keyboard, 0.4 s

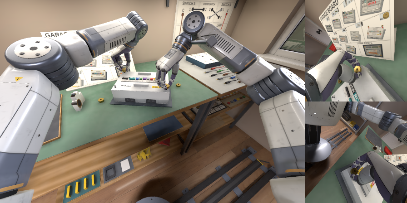R 60 235 378, 0 100 0, -86 0 -51, 17, tips 15 28 125, 25 60 126, 6 61 125, -10 43 56, -22 41 51. L -159 235 546, 0 100 0, 95 0 -32, 18, tips 15 -30 124, 23 -63 126, 7 -63 125, -10 -43 56, -22 -41 51. Base. Head -2 41. Camera 338, 0 66 75, 100 0 0

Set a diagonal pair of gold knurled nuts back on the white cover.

R> f5 x14 L> f4 x15
